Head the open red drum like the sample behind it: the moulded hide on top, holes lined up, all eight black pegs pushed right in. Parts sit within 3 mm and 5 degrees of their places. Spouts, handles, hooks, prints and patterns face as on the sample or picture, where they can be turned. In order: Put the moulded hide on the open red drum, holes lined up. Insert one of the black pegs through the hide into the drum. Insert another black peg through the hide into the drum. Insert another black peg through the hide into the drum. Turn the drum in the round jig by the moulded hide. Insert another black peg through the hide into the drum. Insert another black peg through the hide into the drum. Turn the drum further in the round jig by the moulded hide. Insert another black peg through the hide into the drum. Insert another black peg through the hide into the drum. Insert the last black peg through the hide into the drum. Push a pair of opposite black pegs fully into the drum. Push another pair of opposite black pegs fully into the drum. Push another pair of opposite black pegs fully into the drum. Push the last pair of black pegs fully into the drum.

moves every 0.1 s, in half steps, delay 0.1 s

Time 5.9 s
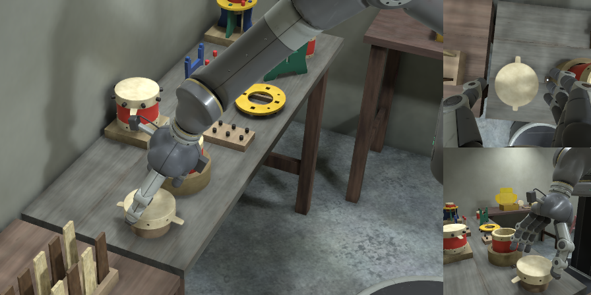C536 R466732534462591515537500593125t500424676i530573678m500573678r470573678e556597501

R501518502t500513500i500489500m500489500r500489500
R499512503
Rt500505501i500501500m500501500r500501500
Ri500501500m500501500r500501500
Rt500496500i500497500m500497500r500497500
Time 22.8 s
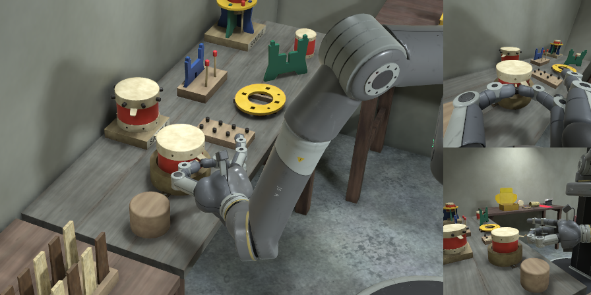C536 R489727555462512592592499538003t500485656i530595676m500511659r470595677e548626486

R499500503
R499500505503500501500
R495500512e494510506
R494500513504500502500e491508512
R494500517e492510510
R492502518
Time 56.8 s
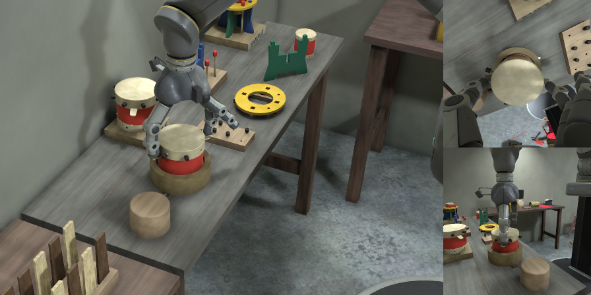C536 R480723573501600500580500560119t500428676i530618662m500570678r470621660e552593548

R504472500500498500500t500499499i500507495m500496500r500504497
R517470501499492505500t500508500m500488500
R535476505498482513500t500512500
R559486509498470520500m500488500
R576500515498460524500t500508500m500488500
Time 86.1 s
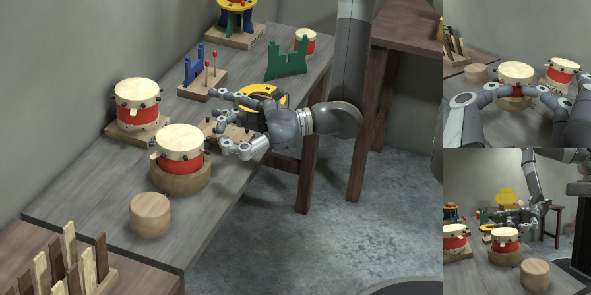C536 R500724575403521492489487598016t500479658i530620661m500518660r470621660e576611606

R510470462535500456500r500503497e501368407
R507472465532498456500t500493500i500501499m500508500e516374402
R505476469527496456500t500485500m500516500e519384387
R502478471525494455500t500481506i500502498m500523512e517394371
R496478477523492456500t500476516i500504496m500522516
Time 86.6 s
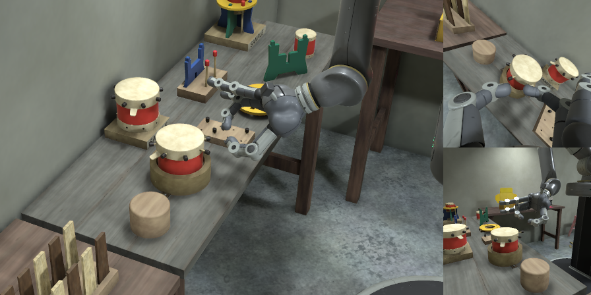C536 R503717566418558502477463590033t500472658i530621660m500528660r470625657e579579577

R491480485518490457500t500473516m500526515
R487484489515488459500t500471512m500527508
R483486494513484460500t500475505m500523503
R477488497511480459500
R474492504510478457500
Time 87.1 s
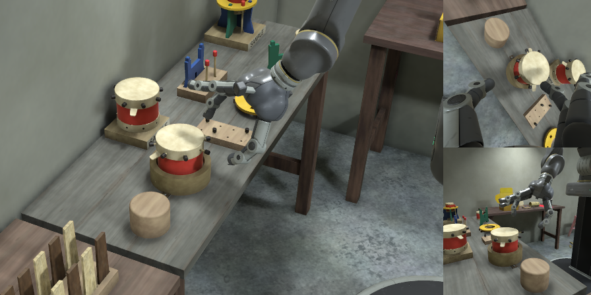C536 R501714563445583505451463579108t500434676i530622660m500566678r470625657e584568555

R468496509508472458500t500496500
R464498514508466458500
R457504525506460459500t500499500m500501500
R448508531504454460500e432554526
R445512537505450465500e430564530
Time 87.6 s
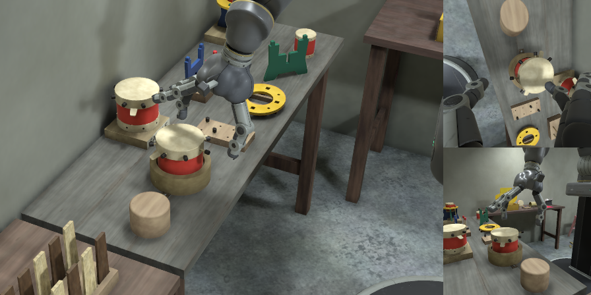C536 R491713566480598501417482554118t500428676i530622660m500570678r470625657e571576556

R447514536503450473500e435568532
R457516533502460480500e449560528
R469518523502470487500e463548520
R482522513501482495500e477530512
R493524504
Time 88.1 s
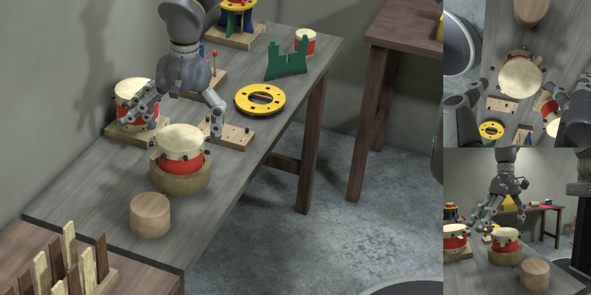C536 R479718574501600500402501518118t500428676i530622660m500570678r470625657e557591562

R498524501
R500524500
R500516500
R500510500
hold
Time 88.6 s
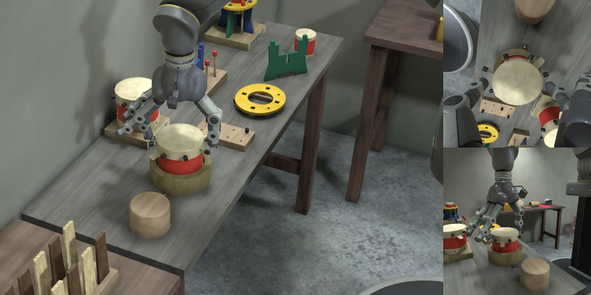C536 R479724574501600500401501517118t500428676i530622660m500570678r470625657e555594563

hold
R503500501
hold
R500500500
hold
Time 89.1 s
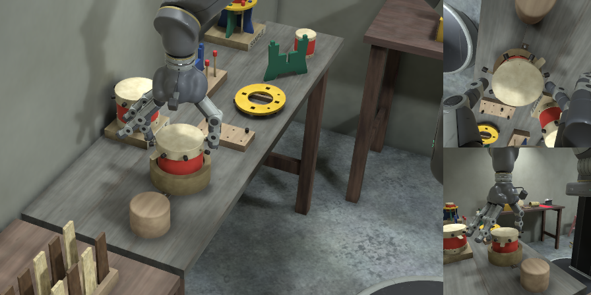C536 R479724574500600500401500517118t500428676i530622660m500570678r470625657e555594563

hold
Rt500501500i500503497m500499500
Rt500510500m500491500
R500502500t500512500m500488500
Rm500488500
Rt500507500m500489500
Rt500496500m500496500r500499501
Rt500501501i500501499m500489501r500495504
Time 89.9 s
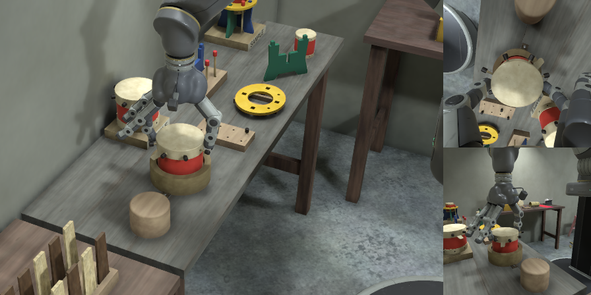C536 R479724574500600500401500517100t500437676i530621660m500560678r470625657e555594563

R500500500500502500500t500507501i500496503m500481500r500493506
R500500500500508500500t500510501i500493506r500492506
R502500499500526500500t500516500i500492506m500478498r500492506
R503500498500546500500i500495504r500492506
R503500498500566500500i500496503r500492505
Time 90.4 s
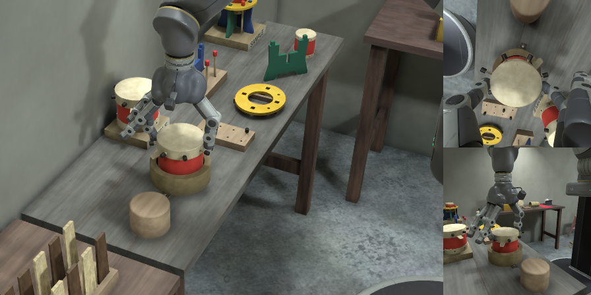C536 R479724575500600500405500531097t500437677i530612667m500557678r470615664e555593561

R502500499500580500500i500496503r500492505
R501500497500588500500t500513500i500497502m500477498r500492505
R501500497500590500500r500492505
R501500497500590500500r500492504
R501500497500590500500r500492504
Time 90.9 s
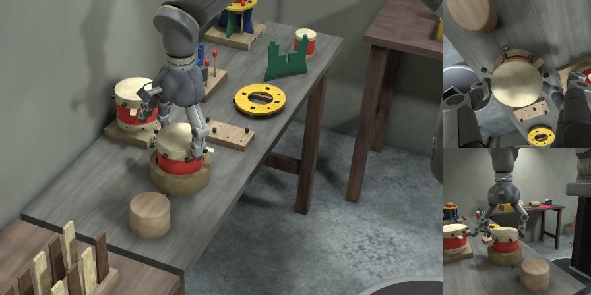C536 R479724574500600500456500590097t500437676i530606672m500558678r470604672e553593552

R500500496500590500500r500493504
R500500496500590500500
R500502496500588500500
R499502494500584500500
R499500494500568500500
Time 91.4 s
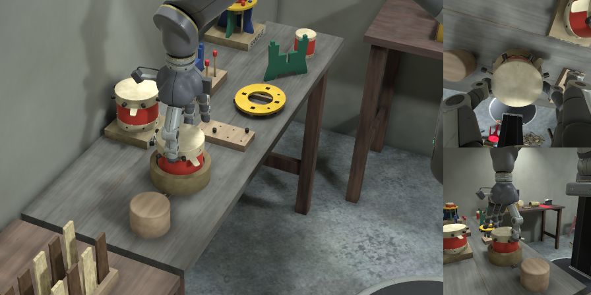C536 R479724574500600500540500592097t500438676i530605672m500558678r470596676e550594543

R499500494500550500500
R500502496500528500500
R500500496500510500500t500509500i500502499m500482499r500499500
R499500494t500503500i500501500m500494500r500499500
Rt500499500m500501500r500501500
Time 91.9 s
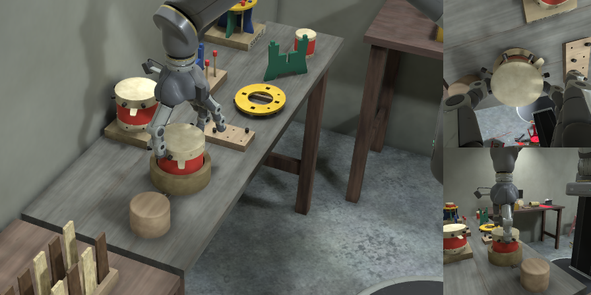C536 R479724574501600501568499574098t500438676i530606672m500559678r470595676e550595540

Rt500498500m500502500r500501500
Rt500496500i500499500m500502500
R501500497498500501500t500496500m500502500
Rt500492500i500508495m500508500r500514492
Ri500512492m500509500r500520488
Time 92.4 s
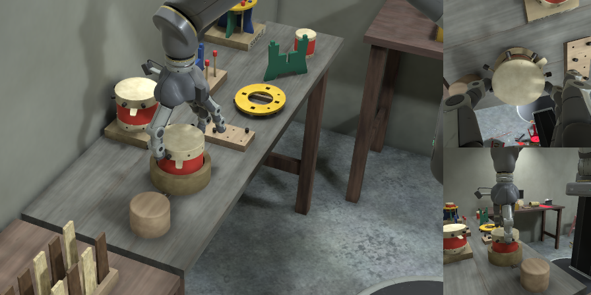C536 R479724573501600500568500574106t500435676i530601675m500564678r470596676e550595540

Ri500520486m500507500r500521487
R498494501i500513490m500502500r500516489
R498488501m500499500r500511491
R500478500i500505496
R502470503501502502500t500498499i500509492m500495500r500504497
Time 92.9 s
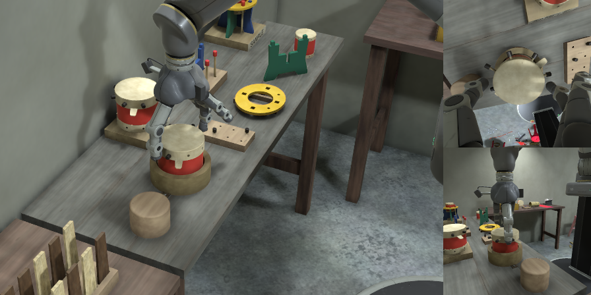C536 R479723573500600500568500574120t500428676i530615665m500571678r470621660e551593540

R503466517503512505500t500507499m500487500
R508468533504526511500t500511499m500487500
R514476555506540518500t500511500m500487500
R518488573509548523500t500508500m500487500
R524504583508548521500t500506501m500487499
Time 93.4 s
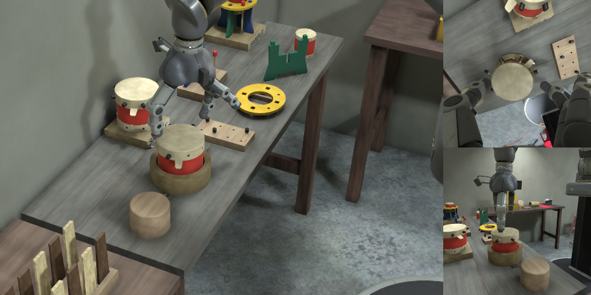C536 R481715583490599505583506556096t500437676i530620661m500556678r470624657e556586540

R529516585506544518500t500506500m500488494
R535532579503528510500t500508500m500488488e500506539
R539546570500510500500t500509500m500487484
R541562557496490489500t500509500m500489488
R541570546492476482500t500511493m500490493
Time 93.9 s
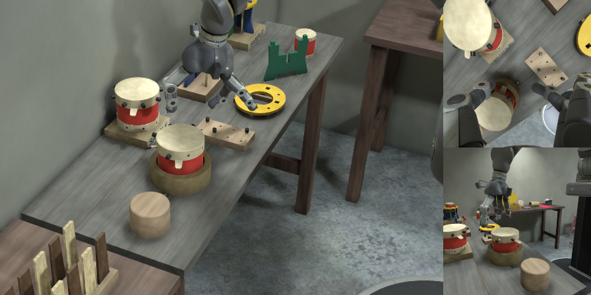C536 R489723604484598510594512533066t500446676i530620661m500535664r470625657e555590551

R538570533489468478500t500512489m500491498
R534562522491466477500t500512484m500488499
R522544510494474482500t500512487m500490500
R512526505497484490500t500510491m500495500
R507510500498492497500t500507496m500496500
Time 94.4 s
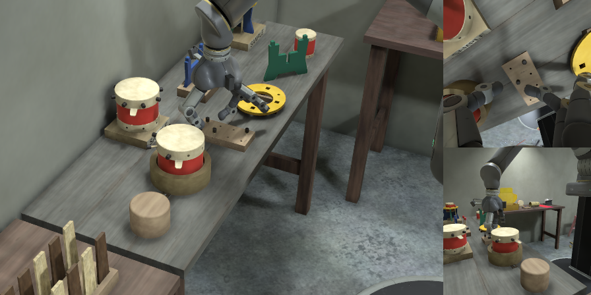C536 R498739611501600501583499556033t500464660i530620661m500521660r470625657e549602562

R503502501t500506499m500498500
Rt500505501
Rt500505501
Rt500506501
Rt500506500
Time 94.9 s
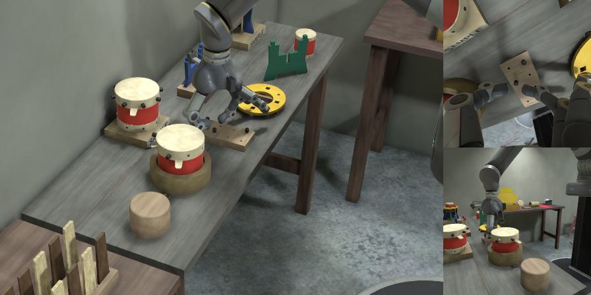C536 R498740611501600501581498558023t500473658i530620661m500519660r470625657e549602562

Rt500505500
Rt500501499m500498499
Rt500502498i500503497m500495497r500497503
Rt500501499i500505496m500498499r500500501
Rt500503499i500503497m500496498r500496503
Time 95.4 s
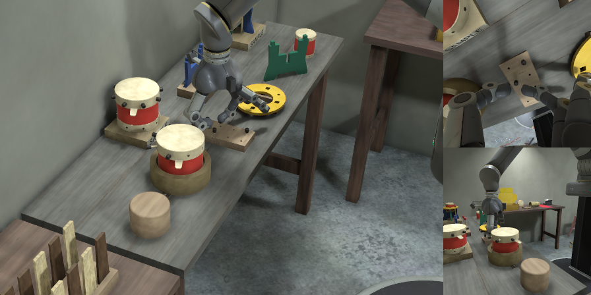C536 R498740611501600501581498558015t500477657i530619662m500516659r470624658e549602562

R500504500t500502501i500505496m500503502r500501499
R499508498i500505496r500502498
R499514498r500505496
R500518500r500505496
R501522502r500503497
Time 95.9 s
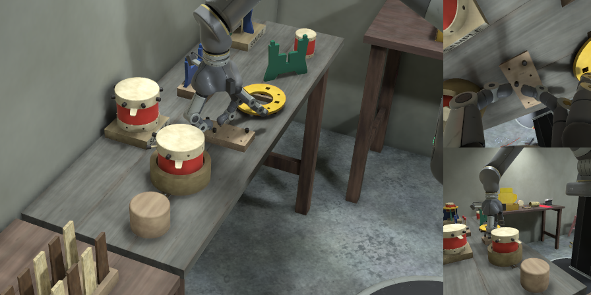C536 R498742611501600501581498558015t500479658i530624658m500518660r470623658e548604562

R500522500t500505500m500496500r500501499
R499516498m500495500
R500508500t500505500m500495500
R500504500t500504500m500495500
Rt500500499i500499500m500498499
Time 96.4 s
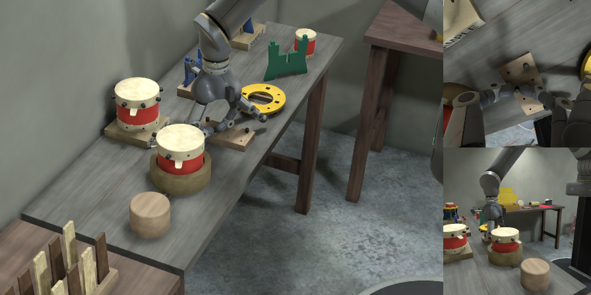C536 R498746611501600501581498558007t500484658i530625657m500514660r470623659e547606563

Rt500502498i500496503m500493496r500499501
Rt500505496i500493506m500489493r500495504
Ri500492506m500488493r500491507
Rt500507497i500492506m500489494r500491507
Ri500492506m500489495r500492506
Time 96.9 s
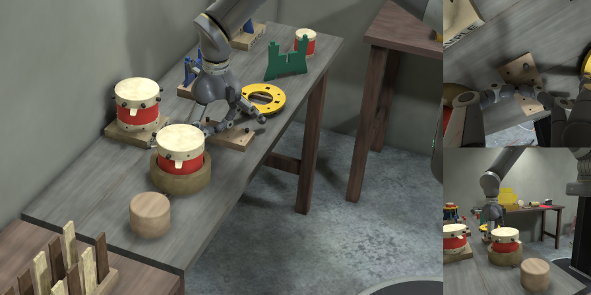C536 R498747611501600501581498558004t500484657i530618662m500512659r470617664e547606563

Ri500492505r500492505
Ri500492505r500492505
Ri500492505r500492505
Ri500492505r500492505
R500498500t500509495i500493504m500484491
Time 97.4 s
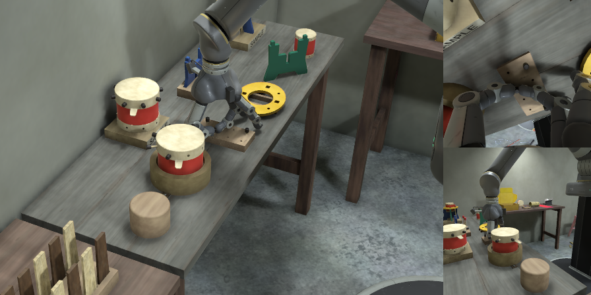C536 R498746611501600501581498558004t500485657i530607669m500512659r470605671e547606563

R500496500t500511494i500492504m500482489
R500490500t500512494i500493504m500481489
R500480500i500494503m500481489
R502476499i500495503r500499500
R502476496
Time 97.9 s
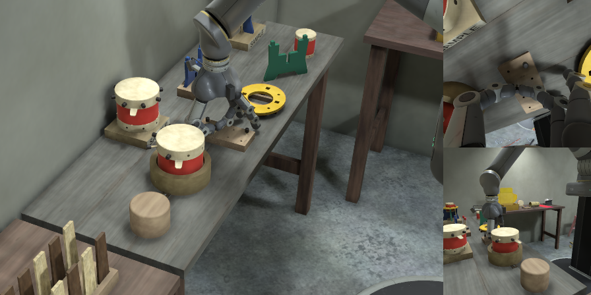C536 R498743611501600501581498558003t500486657i530597675m500512659r470600674e548604562

R508474490502504508500
R519472477507510519500m500480488r500497501
R528470465511514526500
R532470456516518530500
R534472452517522532500r500497501
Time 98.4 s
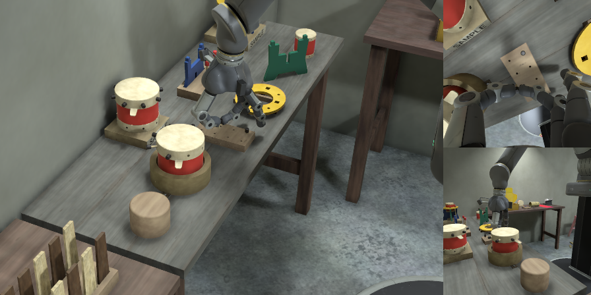C536 R502736605486599507585508552003t500486657i530594677m500512659r470597675e559588558

R532472448518522531500
R528472449522522529500
R524474446524524528500e535466481
R518474440528526528500e506482448
R509476432533526525500e480496419
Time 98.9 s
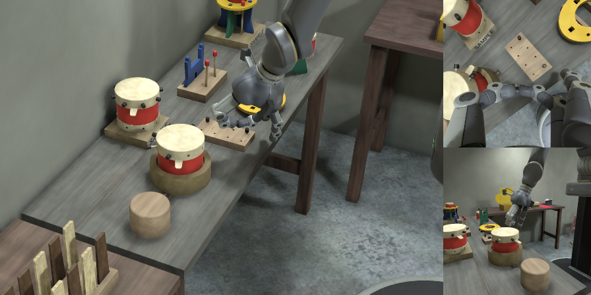C536 R510728591462587531590526535003t500486657i530594677m500512659r470594676e570576553

R501480434535524519500e461512411
R496486442534522515500e454526406
R487492447536520509500e448540401
R476496444540518504500e446554393
R466500443544516500500
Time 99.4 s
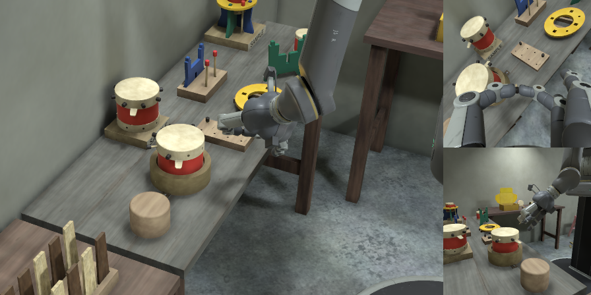C536 R510723575460566564592531525003t500486657i530594677m500512659r470594676e560583528

R456504442546512496500
R446510444551506493500
R437518444554502489500
R435522450552498486500
R439520460545492485500e470614434
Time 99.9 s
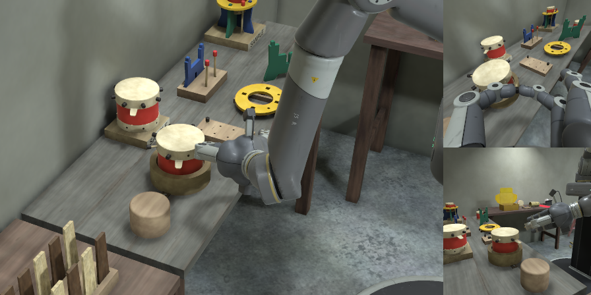C536 R498724561468532589595514529003t500486657i530594677m500512659r470594676e548611500

R450518471535490489500e481592456
R466512483524492493500e488564472
R481506491512494497500
R492502498504498500500
hold
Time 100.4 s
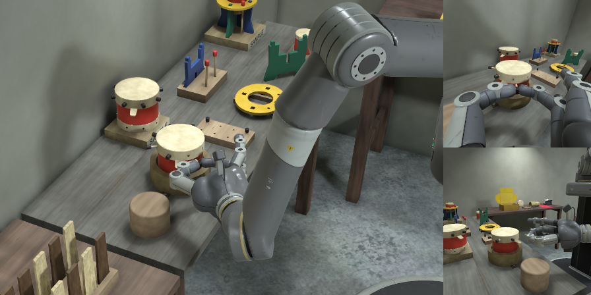C536 R489727555465512593593498536003t500486657i530594677m500512659r470594676e545625493

hold
R500500500
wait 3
R498500501
R496500505500502500500
R492500510501504502500
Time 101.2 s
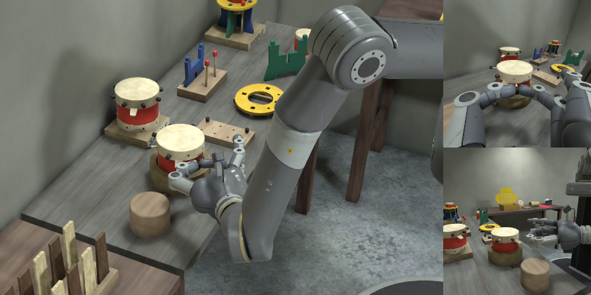C536 R488727555465512593593499536003t500486657i530594677m500512659r470594676e545626493

R489500513501506502500
R488500514
R490500518500504500500
R492502518
R495502515
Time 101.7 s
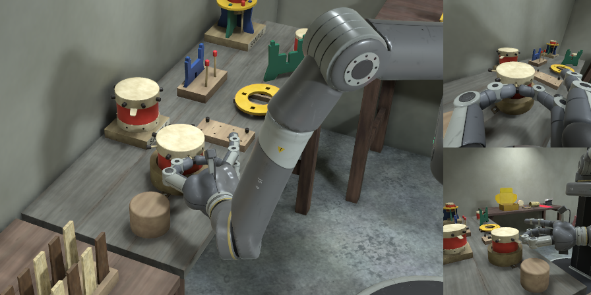C536 R485727559469511594595499531003t500486657i530594677m500512659r470594676e543628496

R496502509
R499500505
R499500503
hold
hold
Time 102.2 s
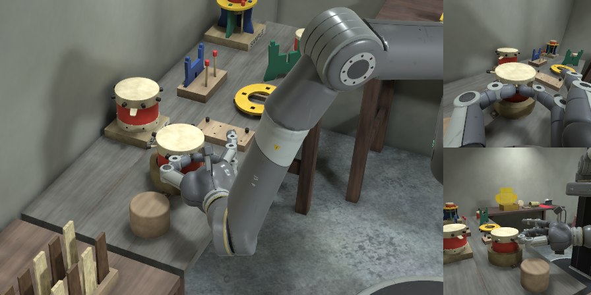C536 R485728560469511594595499532003t500486657i530594677m500512659r470594676e542628496

hold
hold
R499500503
R499500505
R497500506
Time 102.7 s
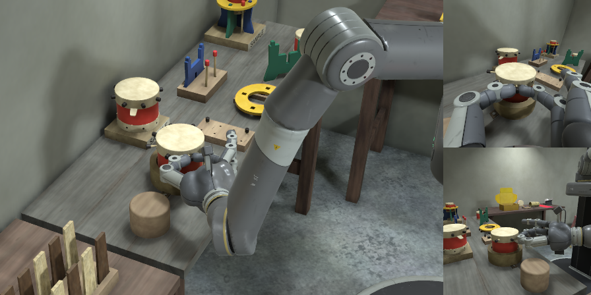C536 R484728561469511594595499532003t500486657i530594677m500512659r470594676e542628497

R497500506
R499500503
R502500499
R503500498
R503500498t500508496m500484491
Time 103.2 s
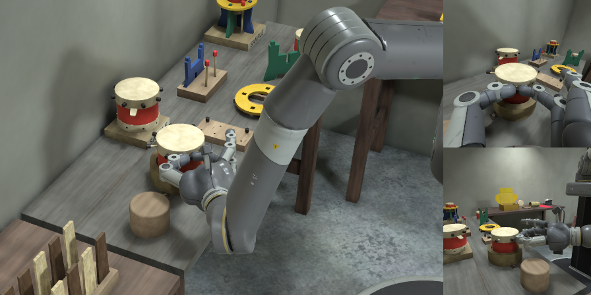C536 R484728561469511594595499532003t500486657i530594677m500512659r470594676e542628497

R502500496t500503499m500494498
R502500496t500499500m500501500
Rt500498500m500502500
Rt500497499m500503499
Rt500496499m500503499
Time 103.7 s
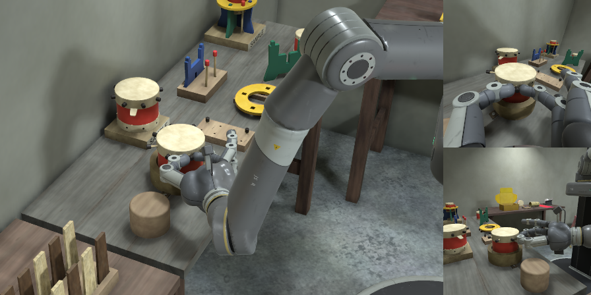C536 R485728561469511594595499532008t500483657i530594677m500515660r470594676e542628496

hold
Rt500498500i500507497m500502500r500507497
Ri500517491m500502500r500518490
R501498497t500499501i500517491r500520489
R503498494i500516490r500519488
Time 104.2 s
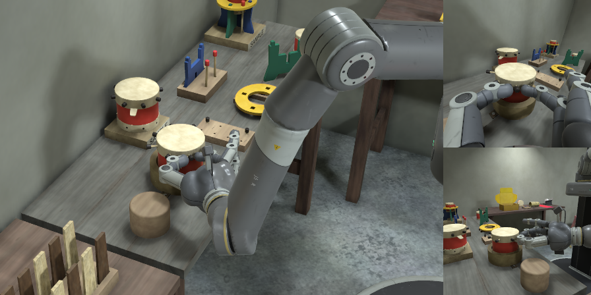C536 R485728561469511594595499532014t500480657i530608670m500518660r470608669e542628496

R506498487i500513491r500514490
R510496482i500509492r500510492
R521496481493498504500i500508493
R536496486483496507500r500504497
R554496501472494512500i500505496e519428517
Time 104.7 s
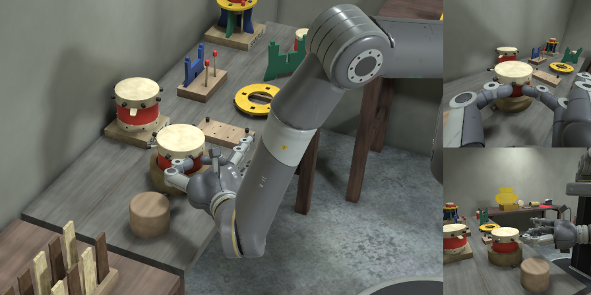C536 R490727556467516593594504533016t500479658i530618663m500518660r470624658e545622494

R567498516463492515500i500505496e523408535
R577502529454490513500i500505496r500501499e529396553
R580502534448488510500i500504496e534394568
R572504539449488505500e534404585
R562506542453488500500e530420598
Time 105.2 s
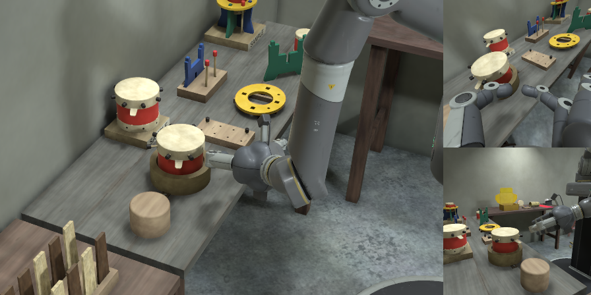C536 R509728564455549575589528535016t500479658i530623658m500518660r470623659e553596510

R550508545457490495500
R542508547460490491500
R534508550462490490500
R525510555464492486500e547456602
R520512560464494482500e551464593
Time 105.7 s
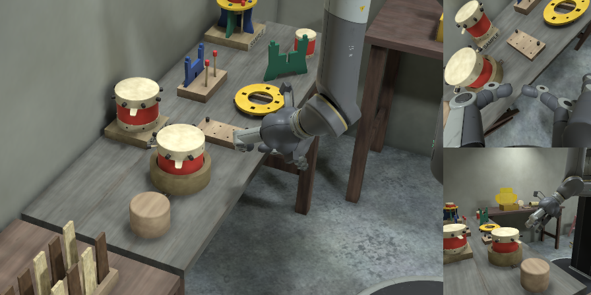C536 R520731577455576547589534531016t500479658i530625657m500518660r470623659e562581539

R513512565464496479500e547472588
R505512571465498476500e540484583
R498514575466500474500
R490514578468504473500
R485514576469506472500
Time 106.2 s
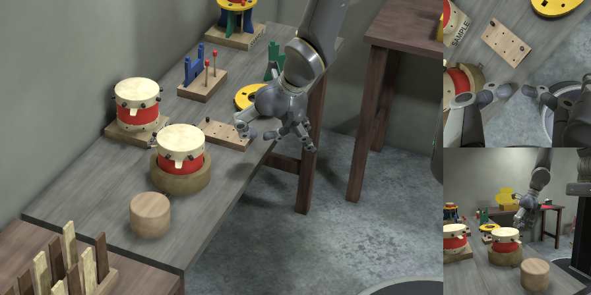C536 R522736595475595520596520521016t500479658i530625657m500518660r470623659e569579559

R482516571471508471500
R481516567476510472500
R481514555480510475500
R486510536487508482500
R493506520492504491500e488524519
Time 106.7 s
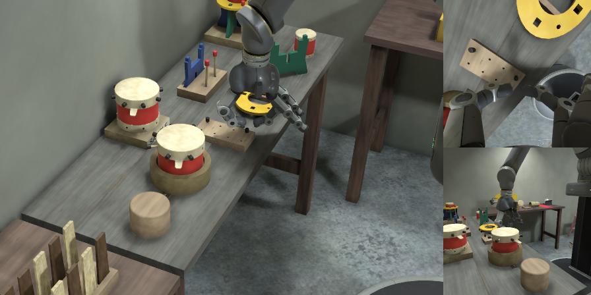C536 R518740610501600502599499511016t500479658i530625657m500518660r470623659e559592566

R498502508
R499500503500502500500
hold
hold
hold
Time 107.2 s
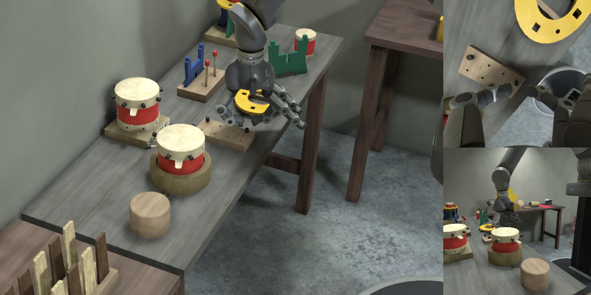C536 R517740611502600500600498510016t500479658i530625657m500518660r470623659e558593568

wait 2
R500502500
R500506500
R500514500
R500520500
R500522500
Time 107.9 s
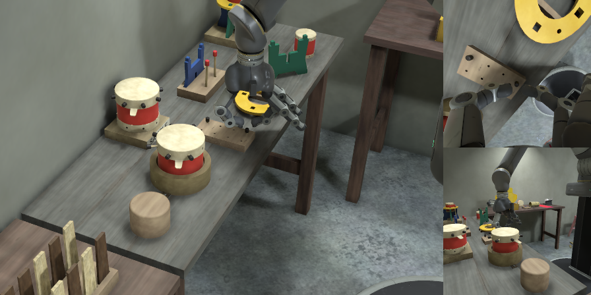C536 R517742611502600500600498510016t500479658i530625657m500518660r470623659e557595568

R500520500t500504500m500496500
R500514500t500505500m500495500
R500508500
R500504500t500504500m500495500
Rt500499500m500499500
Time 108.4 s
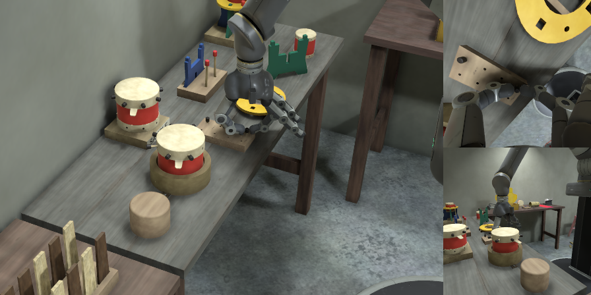C536 R517746611502600500600498510008t500483658i530625657m500514660r470623659e556597569

Rt500501499i500498502m500495498r500500499
Rt500504497i500493506m500491495r500496503
Rt500506496m500489493r500493506
Rt500506497i500492506m500490494r500493506
Rt500507497i500492506m500489494r500494504
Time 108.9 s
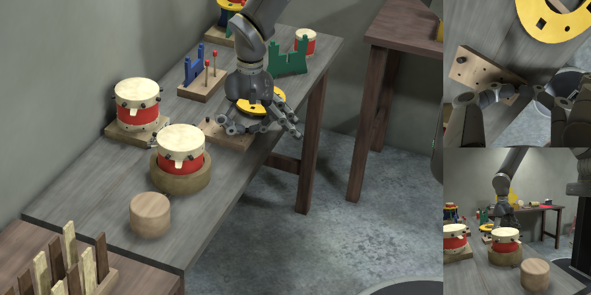C536 R517746611502600500600498510005t500484656i530619662m500512659r470615665e556597569

Ri500492506m500489495r500495504
Rt500508497i500492505m500487494r500496503
R500496500t500511495i500492505m500482490r500494503
R500492500t500511494i500492505m500482489r500497502
R500484500t500512494i500492505m500481488
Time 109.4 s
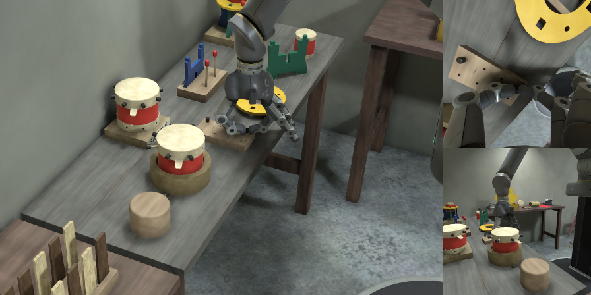C536 R517746611502600500600498510003t500485657i530607670m500512659r470607671e556597569

R500478500i500492505m500480488r500496502
R502474499501498502500i500493504r500497502
R502474496502496503500t500508496i500494503m500485492r500497502
R504472486508494509500t500504498m500490495r500496502
R506468475515490517500r500498501
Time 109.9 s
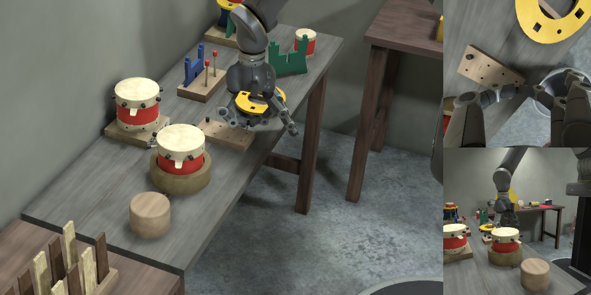C536 R518740611499600502599500512003t500485657i530597676m500512660r470604672e560590566

R508460463521484524500i500498500m500490495
R510458457527480530500t500506497m500489494r500499500
R507462454532480530500t500508496i500499500m500487492
R504466456533482529500t500509496m500485491
R500472456533482529500t500510495m500483490r500497501e531474489
